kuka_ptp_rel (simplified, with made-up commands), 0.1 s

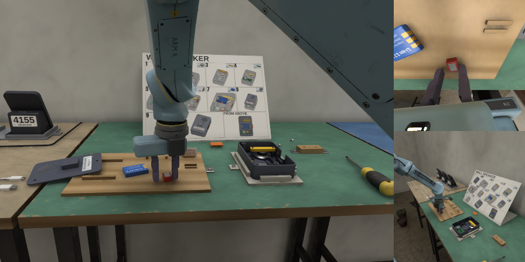R joints -39 46 -36 102 23 51 152, 565 131 827, 0 -1 -100, -3 -100 1, 30. Torso joints 458. Base. Camera 79 264 1091, 89 -34 -31, -35 -94 3

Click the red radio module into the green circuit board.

PTP_REL {A1 -0.06, A2 0.12, A3 -0.10, A4 -0.18, A5 -0.29, A6 0.35, A7 0.10}
GRIP(0.0)
